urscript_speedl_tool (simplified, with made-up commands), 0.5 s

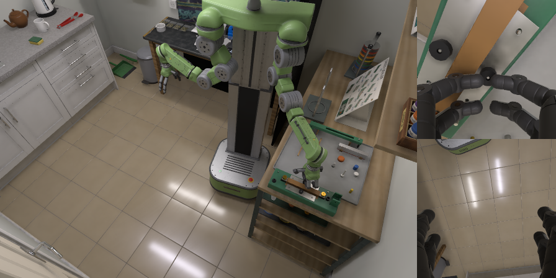R -297 1198 1409, 0 100 0, -61 0 -79, 126, tips 18 -74 147, 18 74 147, -18 74 147, -18 -74 147. L 473 1271 699, 11 99 -1, -2 1 100, 7, tips 18 12 129, 18 -11 130, -18 -12 130, -18 12 130. Base. Camera 1341, -3 79 62, 100 4 0

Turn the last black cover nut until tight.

right: speedl(in_tool([0.000, 0.000, 0.000, 0.00, 0.00, 0.00]), a=5)
right: rq_move(0)
right: set_thumb([0.000, 0.000, 0.000])
right: set_index([0.000, 0.000, 0.000])
right: set_middle([0.000, 0.000, 0.000])
right: set_ring([0.000, 0.000, 0.000])
left: speedl(in_tool([0.021, -0.034, -0.002, 0.26, -0.01, 2.18]), a=5)
left: rq_move(220)
left: set_thumb([0.001, 0.002, 0.003])
left: set_index([0.000, -0.003, 0.002])
left: set_middle([0.000, 0.000, 0.000])
left: set_ring([0.000, 0.000, 0.000])
set_base([0.000, 0.000, 0.000])
